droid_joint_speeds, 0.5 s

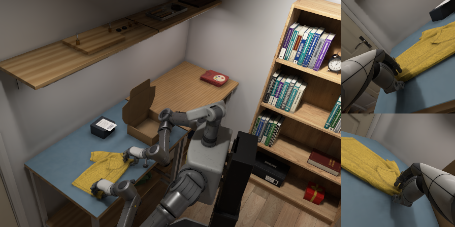R joints 49 41 -93 137 -8 -111 109, 490 -107 806, 33 -6 -94, 93 -16 33, 26, tips 15 30 134, 25 72 135, 6 72 135, -12 73 131. L joints 31 54 -68 134 -9 -74 81, 532 154 806, 33 -6 -94, -93 16 -33, 26, tips 15 -30 134, 25 -72 135, 7 -72 135, -11 -72 131. Torso joints 647. Base. Camera -13 1072 2161, 19 -78 -60, -95 -31 10

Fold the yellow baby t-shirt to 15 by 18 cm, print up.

[0.01, 0.01, 0.08, 0.07, 0.15, -0.01, -0.04, 0.71, 0.000, -0.004, 0.000, 0.000, 0.004, 0.000, 0.000, 0.002, 0.000, 0.000, 0.003, 0.000, 0.06, 0.01, 0.01, 0.06, 0.17, -0.11, -0.03, 0.71, 0.000, 0.002, 0.000, 0.000, -0.002, 0.000, 0.000, -0.002, 0.000, 0.000, -0.003, 0.000, 0.000, 0.000, 0.000, 0.000]
